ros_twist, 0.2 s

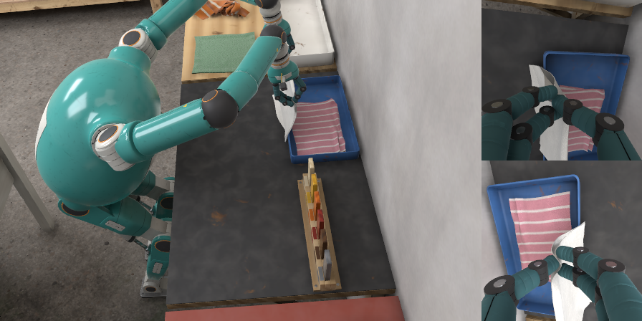R 585 -19 170, 21 -1 -98, -98 1 -21, 0, tips 0 -11 143, 12 2 145, -12 1 145. L 584 200 169, 21 -1 -98, 98 1 21, 0, tips 0 -3 142, 12 -13 143, -12 2 146. Base. Camera 468 -1194 1201, -3 67 -74, 100 -4 -8

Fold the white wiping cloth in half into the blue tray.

right_twist: {linear: {x: 0.153, y: -0.004, z: -0.141}, angular: {x: 0.01, y: -0.32, z: 0.00}}
right_gripper: {position: 0.000}
right_thumb: {thumb_x: 0.000, thumb_y: 0.000, thumb_z: 0.000}
right_index: {index_x: 0.000, index_y: 0.000, index_z: 0.000}
right_middle: {middle_x: 0.000, middle_y: 0.000, middle_z: 0.000}
left_twist: {linear: {x: 0.154, y: -0.002, z: -0.143}, angular: {x: -0.03, y: -0.30, z: 0.00}}
left_gripper: {position: 0.000}
left_thumb: {thumb_x: 0.000, thumb_y: 0.000, thumb_z: 0.000}
left_index: {index_x: 0.000, index_y: 0.000, index_z: 0.000}
left_middle: {middle_x: 0.000, middle_y: 0.000, middle_z: 0.000}
cmd_vel: {linear: {x: 0.000, y: 0.000}, angular: {z: 0.00}}
